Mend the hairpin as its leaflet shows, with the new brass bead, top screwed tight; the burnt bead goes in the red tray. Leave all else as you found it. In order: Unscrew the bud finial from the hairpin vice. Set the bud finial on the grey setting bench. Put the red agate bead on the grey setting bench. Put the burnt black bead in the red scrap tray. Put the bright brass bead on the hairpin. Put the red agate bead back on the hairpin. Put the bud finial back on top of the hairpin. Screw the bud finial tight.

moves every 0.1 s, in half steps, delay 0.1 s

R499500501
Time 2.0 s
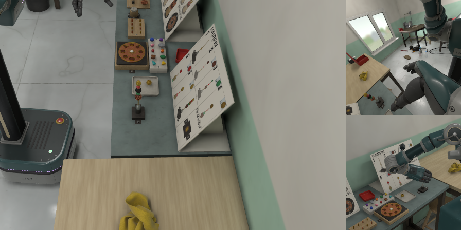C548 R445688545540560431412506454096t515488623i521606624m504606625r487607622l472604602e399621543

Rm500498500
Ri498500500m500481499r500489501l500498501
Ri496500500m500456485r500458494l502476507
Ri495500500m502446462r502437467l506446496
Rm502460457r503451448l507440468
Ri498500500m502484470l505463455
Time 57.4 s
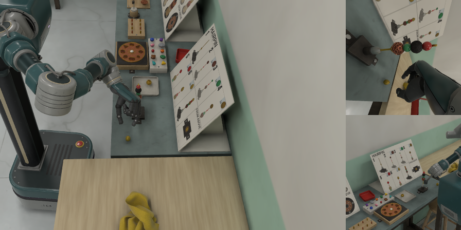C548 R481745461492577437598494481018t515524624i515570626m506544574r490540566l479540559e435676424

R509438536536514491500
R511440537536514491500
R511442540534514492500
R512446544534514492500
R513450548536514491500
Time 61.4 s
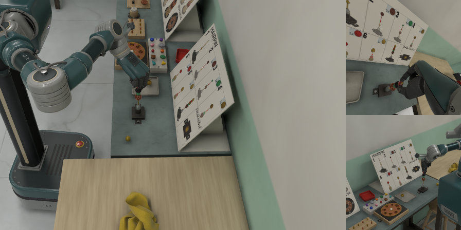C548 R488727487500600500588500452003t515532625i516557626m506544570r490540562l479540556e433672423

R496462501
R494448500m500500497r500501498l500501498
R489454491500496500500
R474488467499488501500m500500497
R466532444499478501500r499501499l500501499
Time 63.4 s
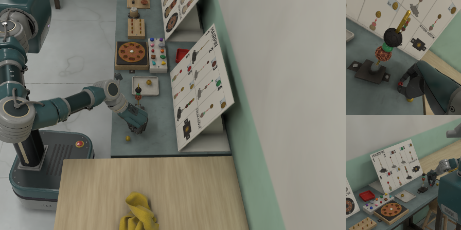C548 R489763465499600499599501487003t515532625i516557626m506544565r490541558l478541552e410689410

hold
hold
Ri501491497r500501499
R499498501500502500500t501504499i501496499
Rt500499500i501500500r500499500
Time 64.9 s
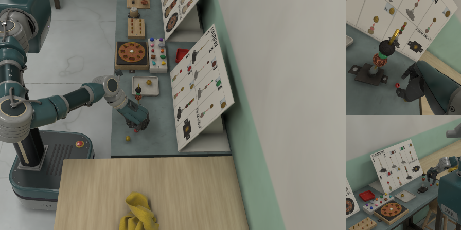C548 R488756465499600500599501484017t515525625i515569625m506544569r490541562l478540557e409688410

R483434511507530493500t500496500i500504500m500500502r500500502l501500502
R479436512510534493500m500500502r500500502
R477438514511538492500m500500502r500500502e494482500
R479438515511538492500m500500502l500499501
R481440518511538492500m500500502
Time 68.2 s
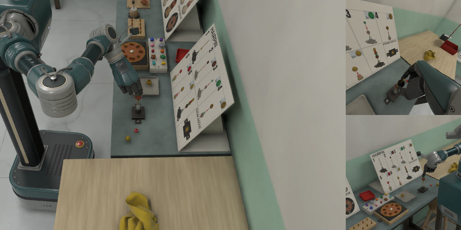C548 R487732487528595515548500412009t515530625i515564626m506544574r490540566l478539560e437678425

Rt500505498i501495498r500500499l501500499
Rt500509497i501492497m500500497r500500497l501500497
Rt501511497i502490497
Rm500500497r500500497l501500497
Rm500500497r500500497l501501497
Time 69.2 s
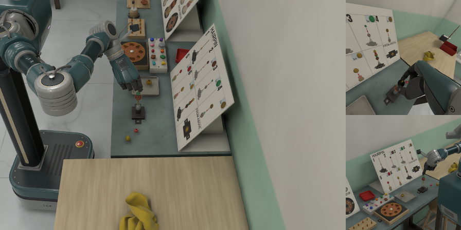C548 R488727487527595515548500412007t515532624i515562626m507544567r490540560l479540554e436676425

R503446511500498500500m500500497r500501498l500501498e499472504
R515464533499494501500e519476520
R533496563497486503500e546490542
R546522589497480503500m500501499r499501499l500501499e565498562
R550532599497478503500
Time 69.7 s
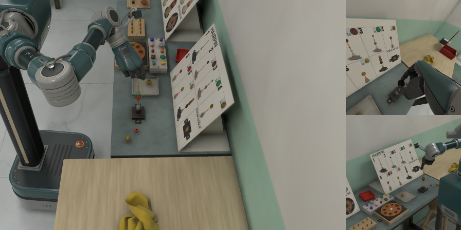C548 R491718493526595516552500414007t515532624i515562626m507544564r490541557l478541551e440671430

R550532599497478503500
R549530597496478501500
R549532597496480501500
R549532597497480503500
R552532597497478503500
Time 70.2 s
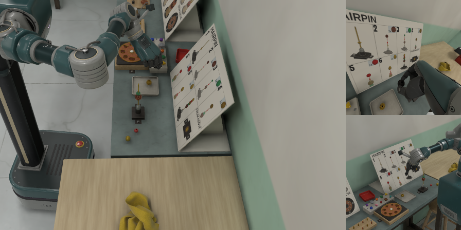C548 R504726517520597517567499425007t515532624i515562626m507545563r490542556l478542551e457672449

R552530597499478501500
R551530596497478500500
R551532596496478501500
R551532596497478503500
R552532597497478503500
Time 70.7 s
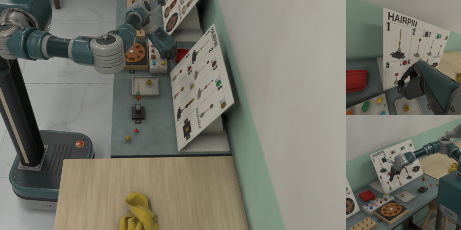C548 R517734541514598517579499439007t515532624i515562626m507545563r490542556l478542551e466677469

R551532596499478501500
R551534596497478500500
R549538591497478500500
R545544587497480500500
R537542570499484501500
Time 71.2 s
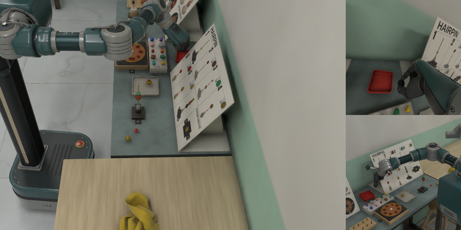C548 R530743565508598516589500455007t515532624i515562626m507545563r490542556l478542551e470683492

R526532550499488501500
R515520527499492499500
R507512513
R504506504501498499500e497548500
Re500544500
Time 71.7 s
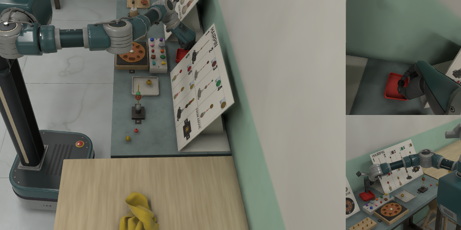C548 R536750576506599515593500464007t515532624i515562626m507545563r490542556l478542551e469689506

hold
hold
hold
hold
hold
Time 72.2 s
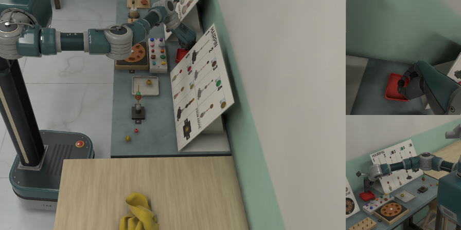C548 R537750577505599516593501464007t515532624i515562626m507545563r490542556l478542551e469694505

R497500497
hold
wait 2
R498518507
R498534513
R500546517e492538530
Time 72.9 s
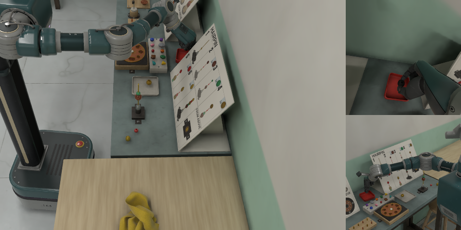C548 R537751576506599516593501464007t515532624i515562626m507545563r490542556l478542551e469695505

R500540517e491542528
R497534511e493538521
R497522506
R499510501
hold
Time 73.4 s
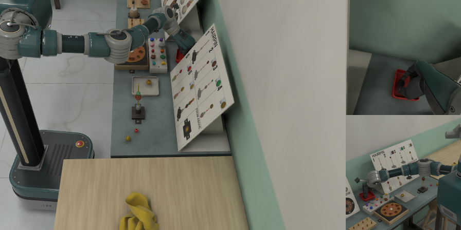C548 R537761580505599516593501464007t515532624i515562626m507545563r490542556l478542551e467703510

Rt502510497r500501499
hold
hold
R497502500499502501500t501505499i501495499
R497502500499504501500t499500500i500500501
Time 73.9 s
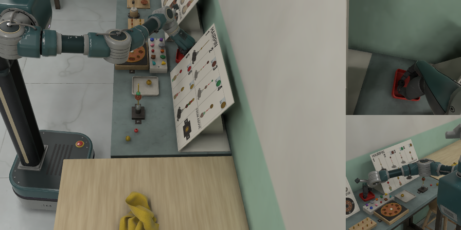C548 R537761580506599516593501464007t516531624i515562625m507545563r490543556l478542550e467703510

Rt500499500i500501500
Rt500498500i500501499
Rt500498500i500502499
R499494499t500497500i500503500
R497476497t500493500i500507500m500498503r500499502l501498502
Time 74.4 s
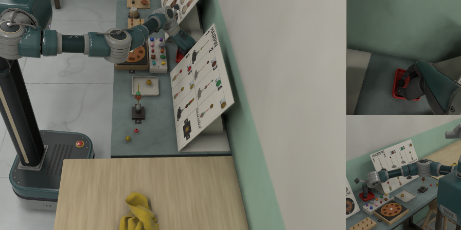C548 R537762580505599516593501463011t515529624i516564625m507545563r490543556l478542550e466703511

R496456493m500499506r500498506l501498505
R490438484m500500506r500499505l500499504
R484434474501502499500m500500506r500499503l500499506
R465440456503506497500m500500505r500498503
R447452437506512497500m499499504r500498503l501500504
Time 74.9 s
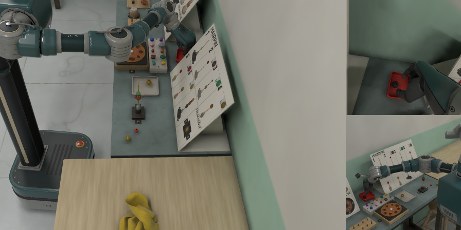C548 R536751577506599516593501463020t515522624i515571625m507544570r490541561l478539556e468697505

R436462422506514497500r500500502
R432466418506516497500m500500501r500500502e499498404
R429478418506516497500e493502407
R428490417506516497500r500500502e488508409
R428504417504514499500r500501501
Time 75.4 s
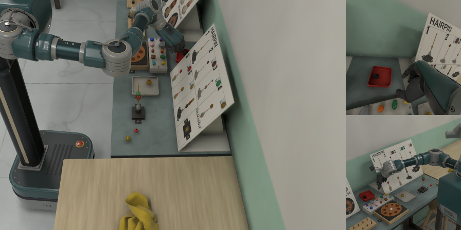C548 R521741559511597520588500452020t515522624i516572625m506543574r490539565l479539560e469694482

R428516417504516499500
R431528419506516497500
R432538424506516497500
R436542428504514499500
R440540435504512499500
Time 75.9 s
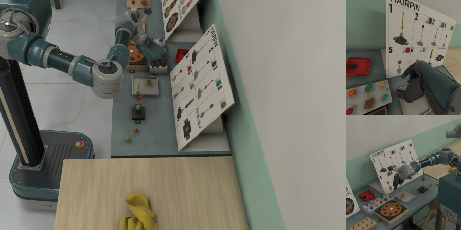C548 R504746538517596523581500441021t515522624i516572625m506544574r490540566l479539560e463698460

R457528453503510497500
R472518471501506499500
R486508488500504500500
R492506494
R494504497
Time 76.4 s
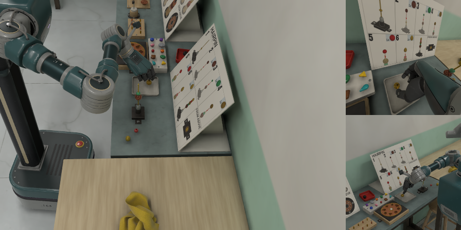C548 R495752527521595524576500435021t515522624i516572625m506544574r490540566l479539560e458702450

R496502499
hold
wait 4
R499498504
hold
hold
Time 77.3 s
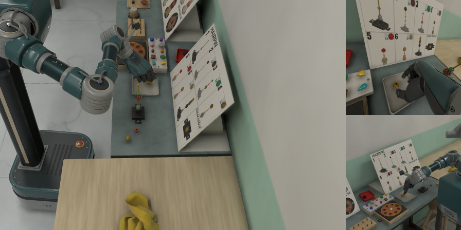C548 R494753527520595524576500435021t515522624i516572625m506544574r490540566l479539560e458702450

hold
R503518506t500501500
R507536510t500505499i500496499r500500499l500500499
R508544511t500501500i499499500r500500501l500499500
R507534510
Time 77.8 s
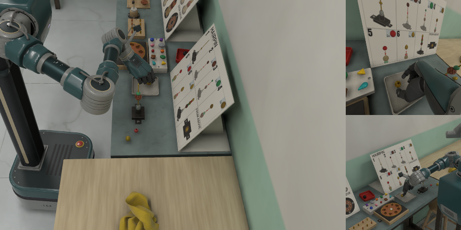C548 R496757528520595524576500435017t515524624i516570625m506544574r490540565l479539559e458704451

R501526507r500500501
R501518504
R500510503l500501500
hold
hold
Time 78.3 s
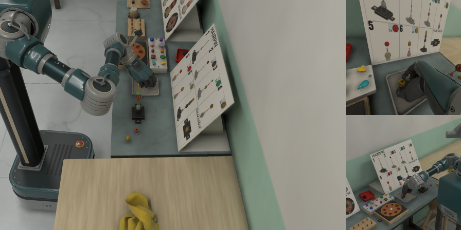C548 R497762529521595524576500435019t515523624i515571625m507544574r490540567l478539560e458707453

hold
R499504501t500499500
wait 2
R499500501500502500500t500504500i500495500
R499498501501504501500
R499498501t500505500i500495500
Rt500504500i501495500
Rt500504500i501495500
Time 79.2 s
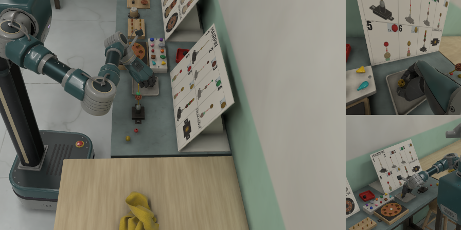C548 R497762529520595524575501433012t515528624i515566625m507544574r490540567l478539560e458707453

Rt500504500i501495500
Rt500501500i500499500
Rt500503499i500496499r500500499l500500499
Rt501508498i501491497m500500497r500500497l500500497
Rt500510497i501490497l501500497
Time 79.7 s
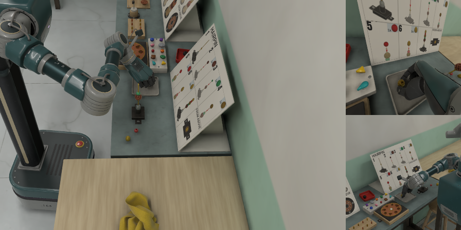C548 R497762529520595525575501433008t515530624i516563626m507544574r490540566l478539559e458707453

Rt500510497i501490497m500500497r500500497
Rm500500497r500500497l501501498
Rm500500497r500500497l501501498
R499486501m500500497r500500497l500500498
R499466501m500500497r500500497l500500498
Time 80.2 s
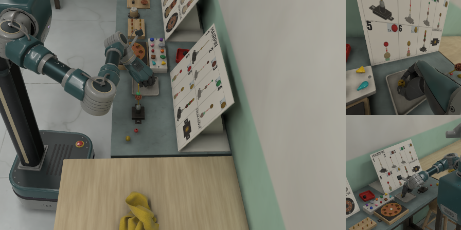C548 R497762529520595524575501433007t515531624i515562625m507544569r490540561l479540555e458707453

R497444494499502499500
R493432481499504499500m500500497r500501497l500501498e500450480
R489424460500510500500e492436466
R486420442500514500500e481436454
R483416430499516501500m500501498r499501499l500501499e473432449
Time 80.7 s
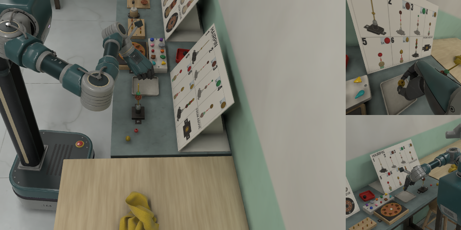C548 R496747523522595523571501430007t515531624i515562625m507544565r490541557l478541552e458698449

R482414429499518501500
R482412429500518500500e459422448
R483414430500518500500r500502499l500500499e453414451
R482414429497518500500e446408452
R482416429497518500500e440428452
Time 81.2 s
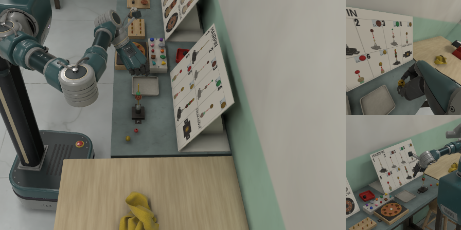C548 R491726505525595520560501420008t515531624i515562625m507545563r490542556l478542551e449680436

R482432429497516500500e436442454
R483464430499516501500e440470455
R487498446499512501500e457494467
R492518472
R496524493
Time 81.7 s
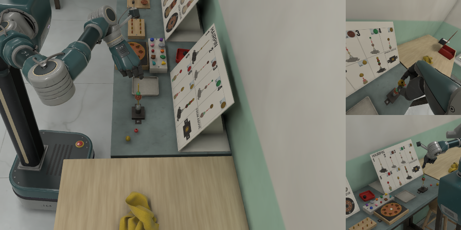C548 R488716488527595516550500413008t515531624i515562625m507545563r490543556l478542551e435668426

R499518501
R499510501
R499504501
R496502501
hold
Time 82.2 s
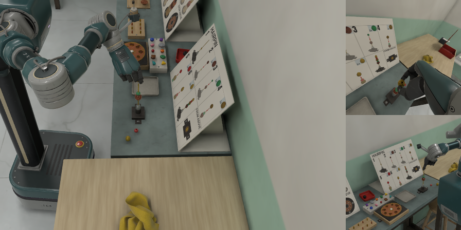C548 R488719487527595515549500413008t515531624i515562625m507545563r490543556l478542551e435670425

R497500503
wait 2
R497506503
R497512503
R496514501
R499510501
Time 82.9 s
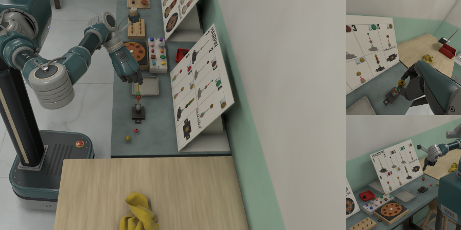C548 R487721487527595515549500413008t515531624i515562625m507545563r490543556l478542551e435671425

R499510501
R499510501
R497506503
hold
hold
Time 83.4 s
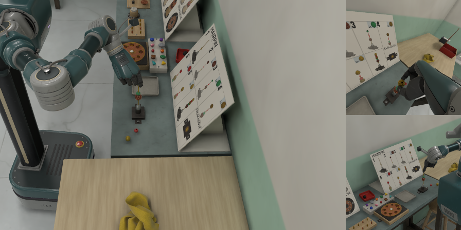C548 R488723487527595515549500413008t515531624i515562625m507545563r490543556l478542551e435672425

hold
R497514503
R497530503
R497540503
R497536503
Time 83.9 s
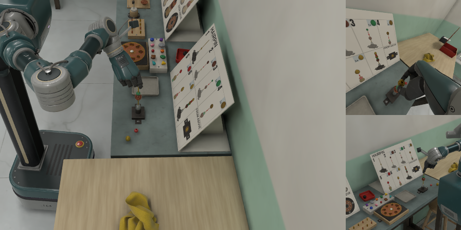C548 R487726487527595515549500413007t515531624i515562625m507545563r490543556l478542551e435673425

R497528503
R497520503
hold
hold
hold
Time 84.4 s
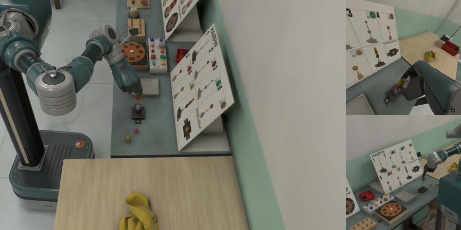C548 R487733487527595515549500413007t515531624i515562625m507545563r490543556l478542551e436676425

R497500503500502500500t500504499i501495499
R497500503501504499500t500499500i500499500
Ri500501500
R499498501500502500500t500498500i500501500
R499498501t500498500i500502500
R499494501t500497500i500502500
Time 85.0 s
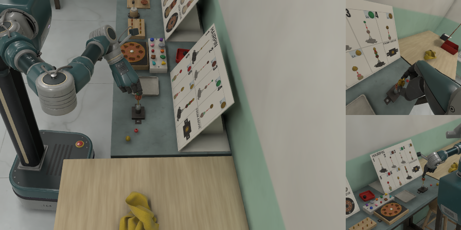C548 R487733487528595516548500412010t515530624i515564626m507545563r490543556l478542551e437677425

R493480498t500494500i500507499m500498503r500498504l500499503
R486460494m500497505r500499503
R482444490i500505500m499499509r500498507l501498506
R483440486500498500500t500501500i500498500m499501509r500499508l501498507
R492450474496486504500t500505500m500501505r500499505l501499505
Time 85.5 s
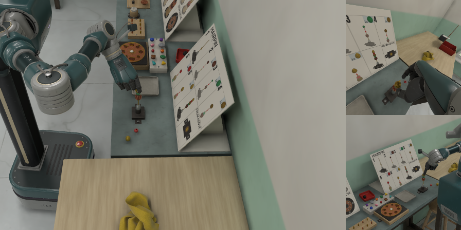C548 R485726486528595515548500412018t515523624i515571625m507542568r490541560l478540554e434674424

R499470465491474505500t500502500i500499500m500501502r500500503
R504500463490466507500t500501500i500499500
R505526470490464507500t500505499i500494499m500500499r500500499l500500499
R503544477489464508500t500499500i500499500m500500501r500499500l501500500
R503550480487466507500t500504499i500496499m500500499r500500499l500500499e461520479
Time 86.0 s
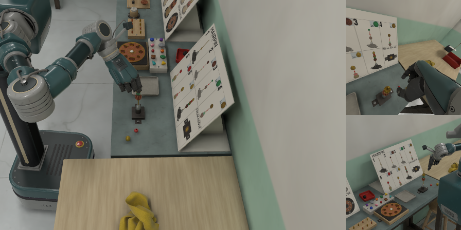C548 R485722478520597515565498424013t515527624i515568625m506544573r490540566l479539559e422675416

R502552482489466505500t500497501i500502501m500500501r500500501l500500501
R502552482489466505500
R502552482490464507500
R502554482490464507500
R503554480490466507500
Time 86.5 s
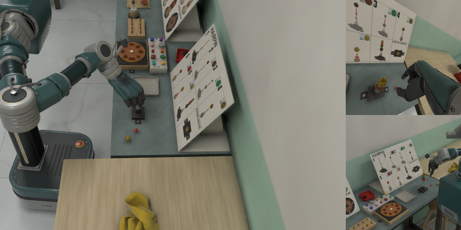C548 R486735472510599510585497448015t515526624i516568626m506543574r490540566l479539560e414681412

R503554480489466505500
R503552483490466507500
R502550482490466507500
R500542486491472505500
R499530490494480503500
